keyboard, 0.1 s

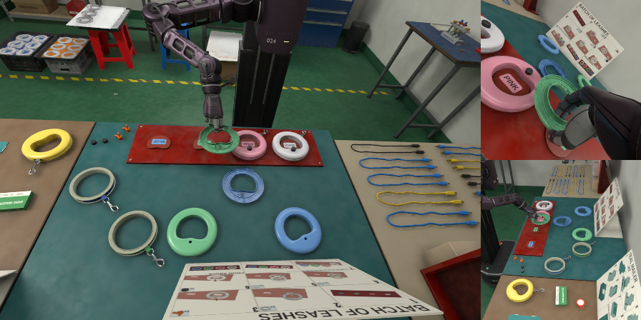R -29 569 616, 0 100 -3, 20 -3 -98, 23, tips 13 20 104, 20 55 105, 5 57 105, -9 36 47, -18 35 43. Base. Camera 648, 8 77 63, 100 -10 0

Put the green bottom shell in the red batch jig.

> a13 f5 w5 e1 x15
